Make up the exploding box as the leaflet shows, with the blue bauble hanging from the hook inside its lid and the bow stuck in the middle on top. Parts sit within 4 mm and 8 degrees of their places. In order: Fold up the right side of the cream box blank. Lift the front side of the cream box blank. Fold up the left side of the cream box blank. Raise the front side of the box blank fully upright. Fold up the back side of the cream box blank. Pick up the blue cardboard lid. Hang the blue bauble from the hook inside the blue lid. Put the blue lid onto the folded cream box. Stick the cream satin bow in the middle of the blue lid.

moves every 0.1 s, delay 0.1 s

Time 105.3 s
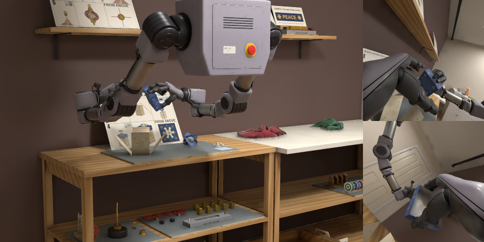C506 R470540835413543478471417453084t514500625i525600626m505598626r488543555l472540551e556540794 L445533822597520514504543410096t515512623i526396625m505394626r484394622l460398603e446536731

R488483494491504516500 L498494512493497487500
R489485494491504515500 L501494512493497486500
R490485496491505515500 L505494512493497486500
R492487497491505514500 L509494511494498488500
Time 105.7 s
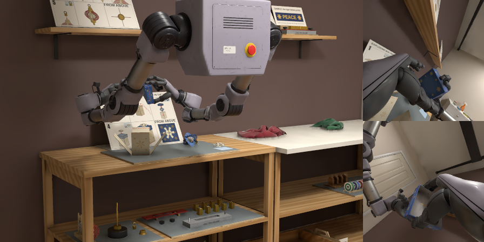C506 R465531832404519479489407466084t514500625i525600626m505598626r488543555l472540551e550542788 L445529827599501517516531406096t515512623i526396625m505394626r484394622l460398603e448535734

R496493498494503508500 L508497507497499493500
R499498499498501503500
R500499501
L499499500500500500500
